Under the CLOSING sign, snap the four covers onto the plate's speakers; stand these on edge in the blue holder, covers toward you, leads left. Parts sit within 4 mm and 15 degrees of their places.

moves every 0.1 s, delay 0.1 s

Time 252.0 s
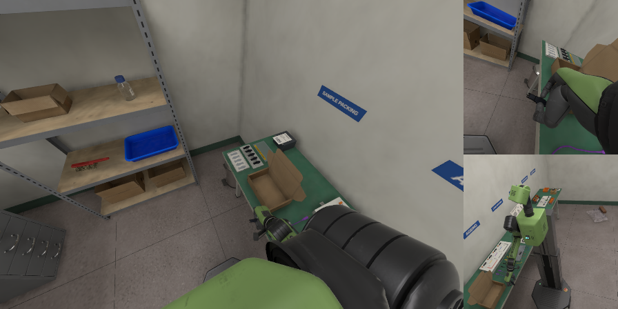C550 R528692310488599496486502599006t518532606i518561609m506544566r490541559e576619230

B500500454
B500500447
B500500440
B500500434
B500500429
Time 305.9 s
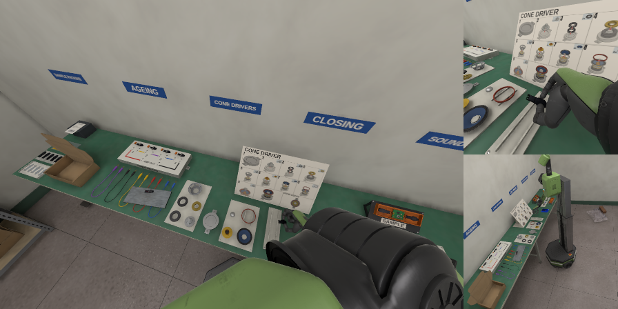C550 R560692309440580505500493600008t517529606i518560608m506544566r490542559e603599239

B490499585
B490499585
B490499583
B490499581
B491499579
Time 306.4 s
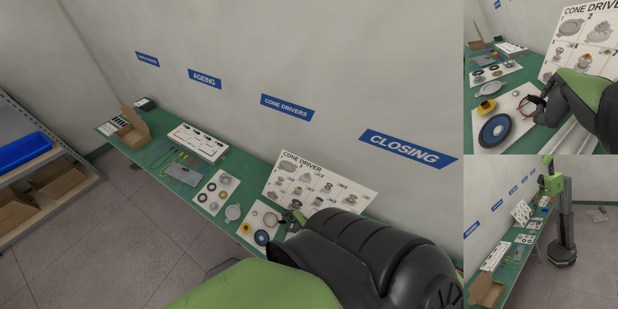C550 R560692309440580505500493600008t517529606i518560608m506544566r490542559e603599238

R500500500 B491499576
B491499573
B492499568
B493499563
B493499558
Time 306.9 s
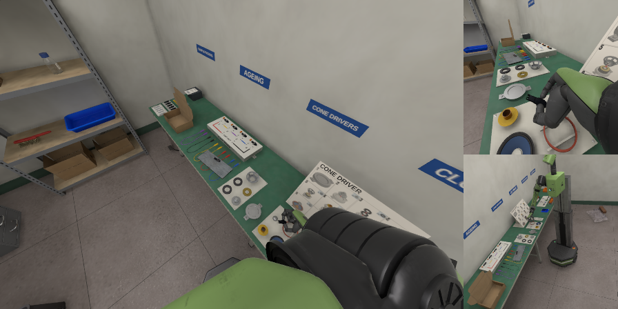C550 R560692309440580505500493600008t517529606i518560608m506544566r490542559e603599239

R500500500 B494499553
B495499547
B495499541
B496499533
B497499526
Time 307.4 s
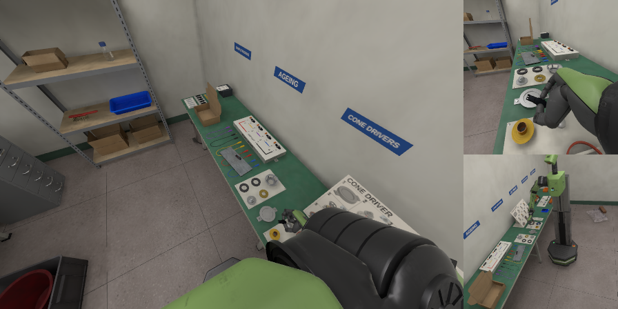C550 R560692309440580505500493600008t517529606i518560608m506544566r490542559e603599240

R501500499 B498499519
B499499512
Rt500501499i501495497
B503500501
B508500500
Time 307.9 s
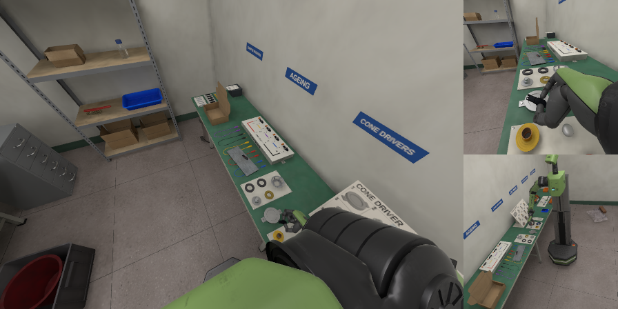C550 R560692309440580505500493600008t517529606i518559608m506544566r490542559e603599241

B515500500
B521500501
R499501502 B526500503
B531500504
B537500504
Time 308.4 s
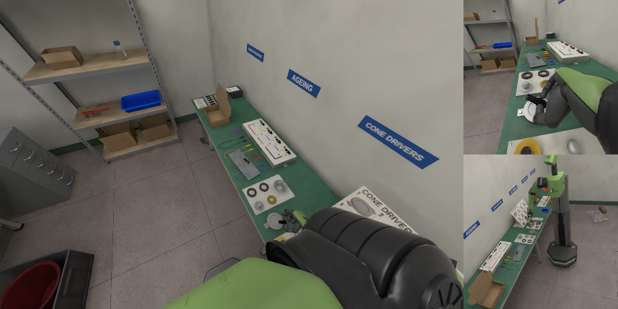C550 R560692309440580505500493600008t517529607i518559608m506544566r490542559e603599240

B542500503
B546500502
B551500502
B555500502
B559500502
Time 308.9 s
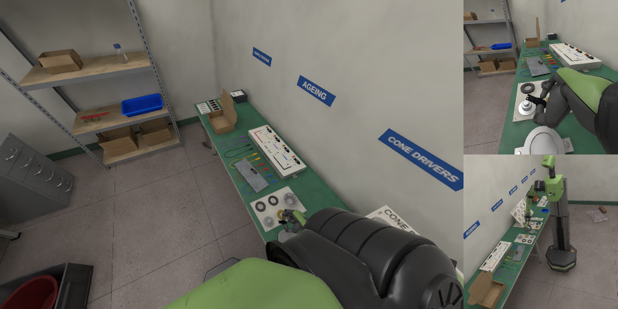C550 R560692309440580505500493600008t517529607i518559608m506544566r490542559e604599239

B562500502
B565501502
B568501502
B570501500
B572500498
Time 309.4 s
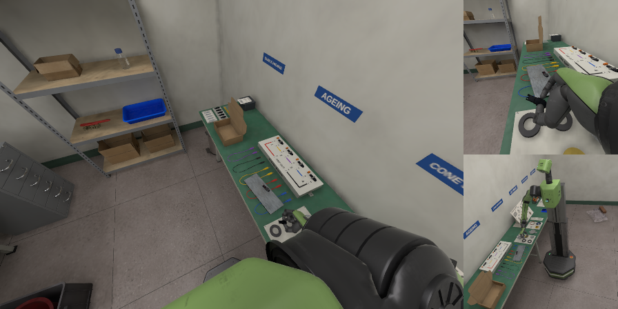C550 R560692309440580505500493600008t517529607i518559608m506544566r490542559e604599238

B573500498
B574500499
B574501500
B574500500
B574500499
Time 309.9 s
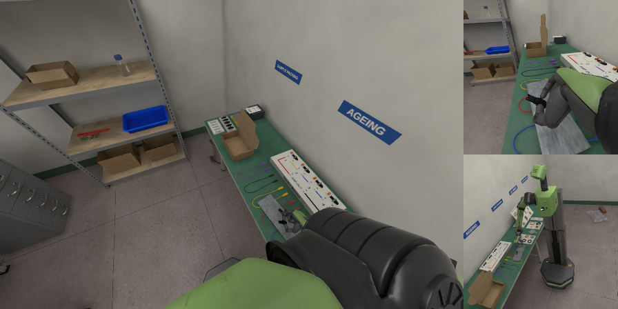C550 R560692309440580505500493600008t517529607i518559608m506544566r490542559e604599237

B573500499
B571500500
B569500499
B566500499
B564500499
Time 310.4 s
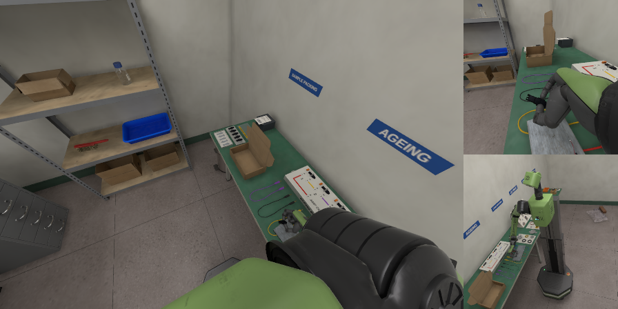C550 R560692308440580505500493600008t517529607i518559608m506544566r490542559e604599237

B561500499
B557500499
B553500500
B549500500
B544500500
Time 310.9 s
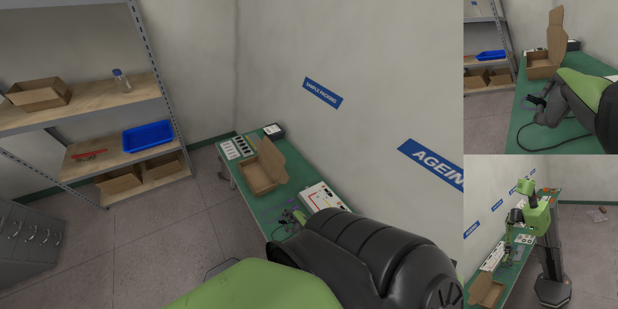C550 R560692308440580505500493600008t517529607i518559608m506544566r490542559e604599238

B539500500
B535500500
B530500500
B524500500
B518500499
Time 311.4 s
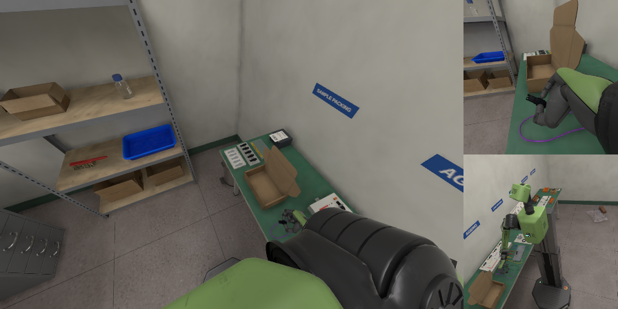C550 R561692308440580505500494600008t517529607i518559608m506544566r490542559e603599239

B512500499
B506500499
B502500497
B500500490
B500500479
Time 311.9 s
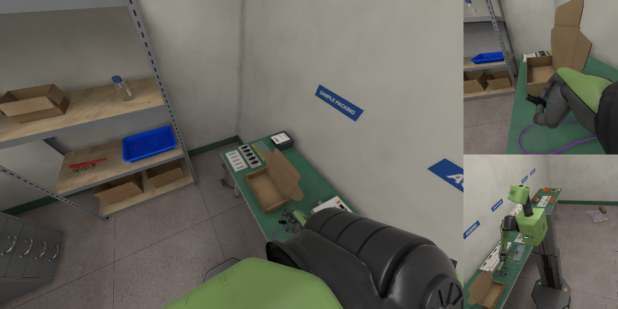C550 R560692309440580505500493600008t517529607i518559608m506544566r490542559e603599241

B500500468
B500500458
B500500449
R501500499 B500500441
B500500434
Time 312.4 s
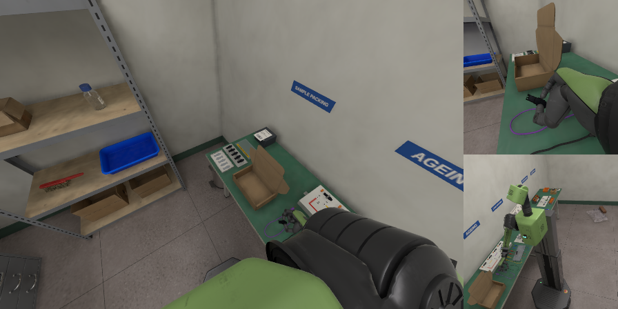C550 R560692309440580505500493600008t517529607i518559608m506544566r490542559e602599243

B500500428
B500500425
B500500422
B500500421
B500500420
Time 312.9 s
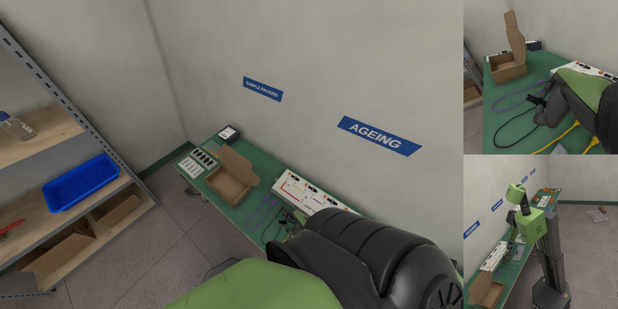C550 R561692308440580505500493600008t517529607i518559608m506544566r490542559e602599244

B499500422
B499500425
B500500430
B500500435
B500500443
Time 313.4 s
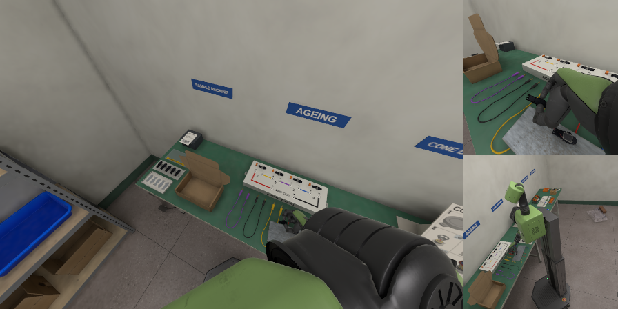C550 R561692309440580505500493600008t517529607i518559608m506544566r490542559e602599244

B500500452
R499500500 B500500461
B500500471
B500500482
B500500492
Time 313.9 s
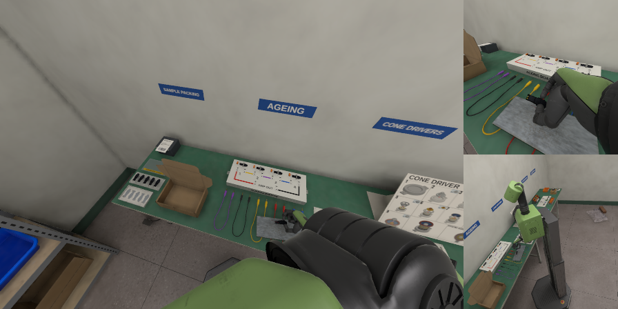C550 R560693309440580505500493600008t517529607i518559608m506544566r490542559e602599242

R499499501t501502499i501496499
hold
hold
hold
hold
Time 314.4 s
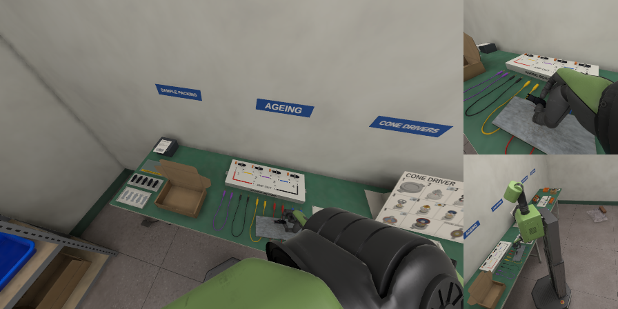C550 R560692309440580505500493600008t518529607i519559608m506544566r490542559e603599241

hold
hold
R500502501500500497500
R500504503499500494500
R499507505498501489500
R499509506498501485500
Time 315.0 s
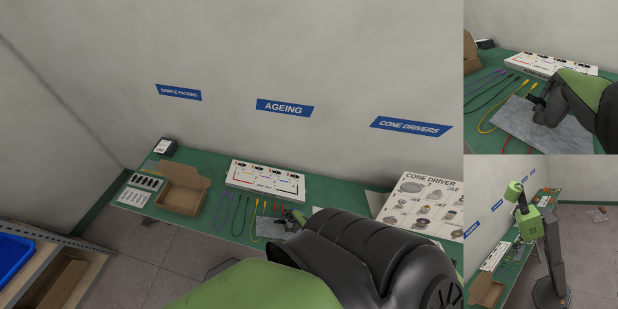C550 R561694309446584504499494600008t518529607i519559608m506544566r490542559e602599241

R499510507498501483500
R499511508497501483500
R500511507497501485500
R500510506498501488500
R500508505499501492500
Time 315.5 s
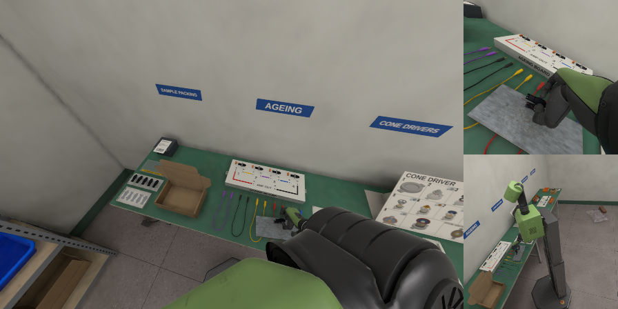C550 R562700313472596501501499600008t518529607i519559608m506544566r490542559e599603241

R499505504499500495500
hold
R500501501500500499500
hold
hold
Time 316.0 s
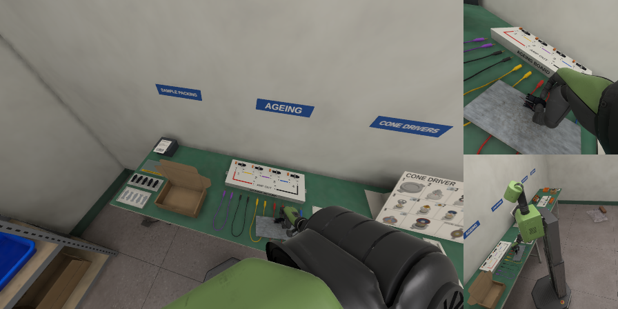C550 R562702314479598500501500600008t518529607i519559608m506544566r490542559e597606241

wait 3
R500505499500500498500
R500509499500499497500
R500511498500499497500
R500511498500499497500
R500510501500499496500
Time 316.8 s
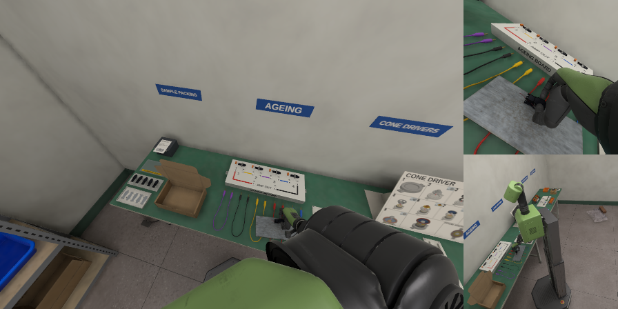C550 R562705314482598500500500600008t518529607i519559608m506544566r490542559e594608240

R500508503
R500504502500500498500t498502498
hold
R500500500500500500500t500502498
hold
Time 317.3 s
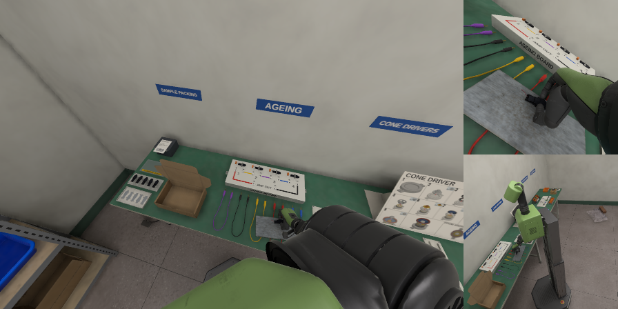C550 R562709314486599499499500600007t517529607i519559608m506544566r490542559e591611241

hold
Rt501501499i500497498
Rt500501500i500499500
Rt500499500i500501500
Rt499497500i500502500
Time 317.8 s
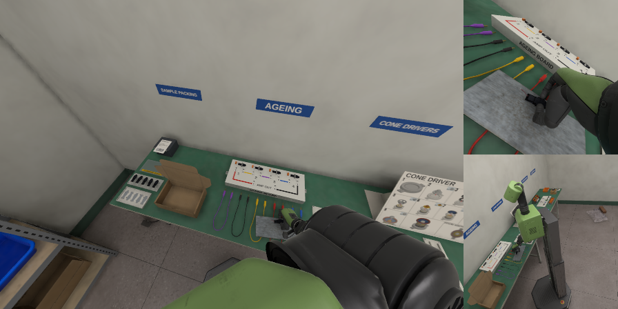C550 R562709314486599500499500600007t517529607i518559608m506544566r490542559e591611241

Rt499496501i500504500
Rt499495500i499509500m500500502r500499502
Rt500498500m500499505r500499504
Ri499504499m500500506r500499505
Rm500500505r500500504
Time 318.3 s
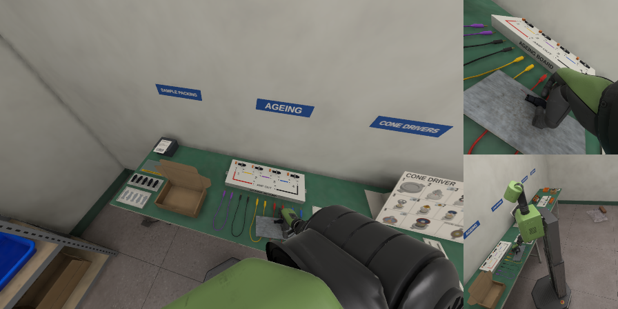C550 R562709314486599500499500600017t516524607i518568608m506544568r490541561e591611241

Rm500500503r500500503
Rm500500502
hold
R499497500m500500501r500500501
R499487500500500502500
R497478501500500504500
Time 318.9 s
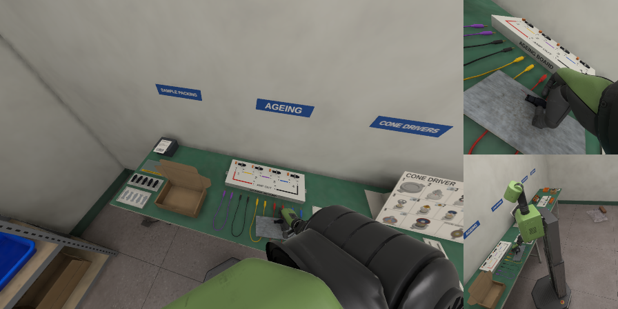C550 R562708314486599499499500600016t517525607i517568608m506544574r490540566e592611241

R483478505500500502500
R468483510500500499500
R457486514500500497500
R454488515500500497500
R460490512
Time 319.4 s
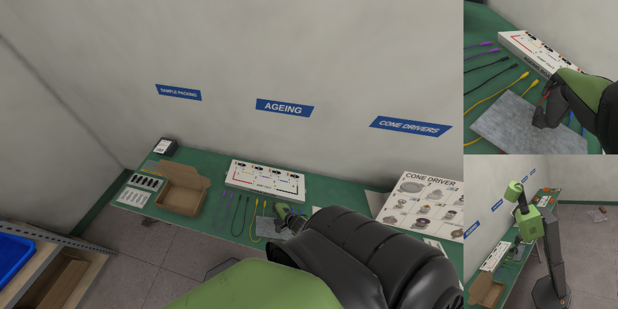C550 R550698318485599500499500600016t517525607i517568608m506544574r490540566e590612240

R470493509
R485497505
R495499501
hold
hold
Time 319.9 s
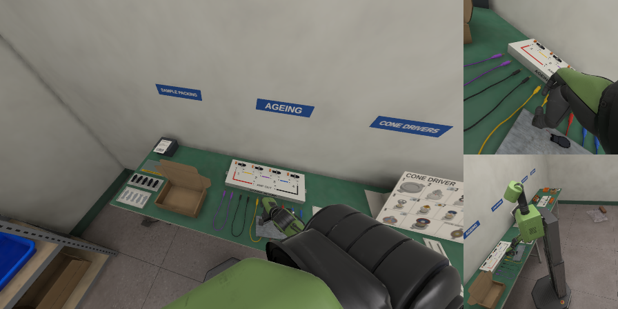C550 R537695322486599499499500600016t517525607i517568608m506544574r490540566e581619240

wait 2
Rt501500501i500501503m500500501
Rt501495508i500509511m499501512
R500500500500500500500t501482516i501523517m498514535
Rt499471515i503531512m499537546
Rt498471507i505522505m501557535
